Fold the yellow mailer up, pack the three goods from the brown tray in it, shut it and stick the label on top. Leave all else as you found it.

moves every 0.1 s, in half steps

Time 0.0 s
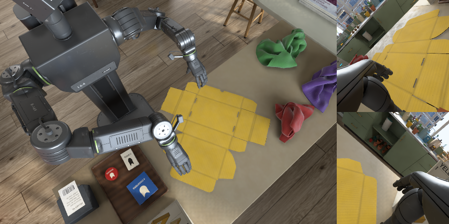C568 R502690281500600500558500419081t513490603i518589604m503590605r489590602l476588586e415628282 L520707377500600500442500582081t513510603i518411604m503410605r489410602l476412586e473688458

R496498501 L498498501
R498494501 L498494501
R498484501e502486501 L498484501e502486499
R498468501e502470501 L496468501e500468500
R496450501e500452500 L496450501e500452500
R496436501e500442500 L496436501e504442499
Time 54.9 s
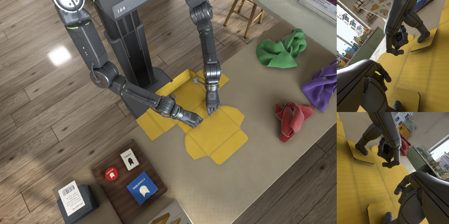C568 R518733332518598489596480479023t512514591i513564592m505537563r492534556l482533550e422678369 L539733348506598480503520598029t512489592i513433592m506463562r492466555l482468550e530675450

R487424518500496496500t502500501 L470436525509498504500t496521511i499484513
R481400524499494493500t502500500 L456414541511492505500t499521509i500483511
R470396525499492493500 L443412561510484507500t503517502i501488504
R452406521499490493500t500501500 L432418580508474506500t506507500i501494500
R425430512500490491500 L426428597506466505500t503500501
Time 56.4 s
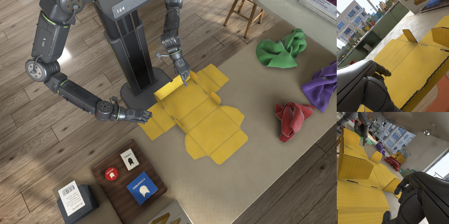C568 R459721333544590499590456499023t514515591i513564592m505537563r492534556l482533550e365661369 L505720386506599489451513586061t513511603i513411604m506463562r492466555l482468550e498684486

R405586498501494480500 L499594502
R434588499500496482500 L500584500500496500500
R464584500499498484500 L503570499
R487568500500500487500 L504554500500502500500
L507540499500506500500
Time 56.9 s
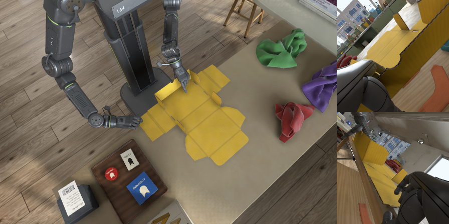C568 R449736333554584501584446501023t514515591i513564592m505537563r492534556l482533550e371672381 L505735386507599489449513585061t513511603i513411604m506463562r492466555l482468550e496684485

R501518503 L508524502504514502500
R501506503 L512516503506524501500m500501501r499500501
L517512506510534503500
L520510505512538503500i502502501m499501501
L522510504513540506500t500499500m499501501
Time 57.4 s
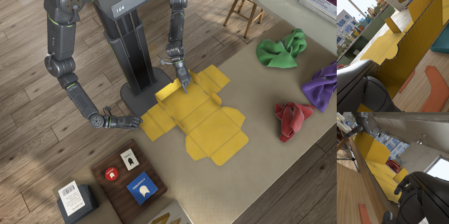C568 R448738333555583501583445501023t514515591i513564592m505537563r492534556l482533550e373673381 L506736386506599489464512592062t512511603i511409603m505463562r491466556l482467550e505683486

L521510503515542505500i503503501
L521508503515542505500i503504502
L519510503517542506500
L518510504517538506500i504504502
L516510503515534505500m501500499
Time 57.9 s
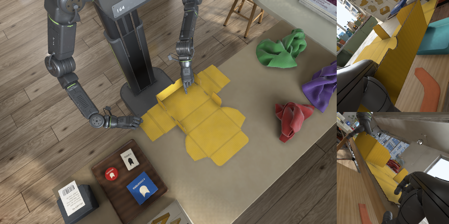C568 R449738333555584500584445501023t514515591i513564592m505537563r492534556l482533550e373673381 L510735387502600494493506600061t513510603i511409603m505464563r491466556l482467550e522679484

L512512503513526504500i505505502
hold
Li505506503
L501514503t500500499i505507503
Li505508504
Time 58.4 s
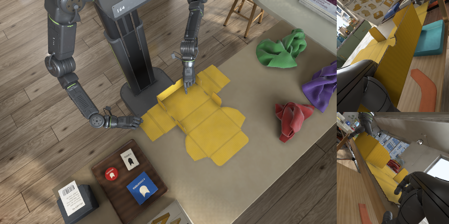C568 R449738333555584500584445501023t514515591i513564592m505537563r492534556l482533550e373673381 L512735387501600496501504600061t513510603i512408603m506464562r491466556l482467550e528676483

Lt500499500
Lt501498501i505509504
Lt501497501i505509503
R500500500 Li505509503
hold
R498498499 Li504510504
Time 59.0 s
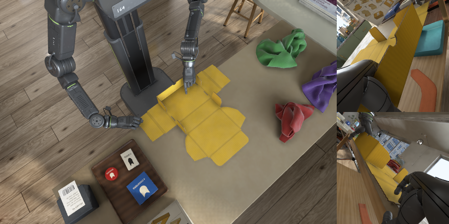C568 R449738333555584500584445501023t514515591i513564592m505537563r492534556l482533550e373673381 L512735387500600495501505600058t514507603i513409603m506464562r491466556l482467550e528676483

Li504511504
hold
R500500500 Li504511504
Lt499500500i504511504
Li504512504
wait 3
Li504512504
hold
R508500502
R524500505
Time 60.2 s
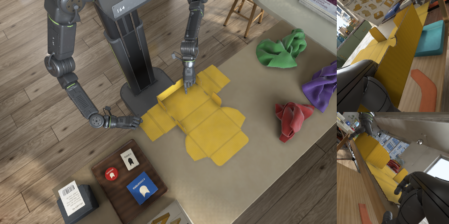C568 R449738333555584501584445501023t514515591i513564592m505537563r492534556l482533550e373673381 L512735386500600495501505600057t513507603i513410604m506464562r491466556l482467550e528676483

R540498509 Li503513504
R547490509501502503500e504500491
R541478507499502506500e491490487
R530460506499500511500
R522446504499500515500
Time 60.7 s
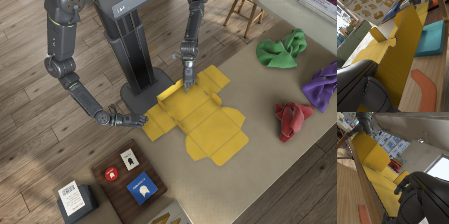C568 R456735335552585500585448500023t514515591i513564592m505537563r492534556l482533550e373672380 L512735386500600495501505600057t513507603i513411604m506464562r491466556l482467550e528676483

R524432505500500518500
R530424506501500521500t500500499
R542420509501500521500 Li503513504
R551420514499500520500t499501499
R560420518497498521500
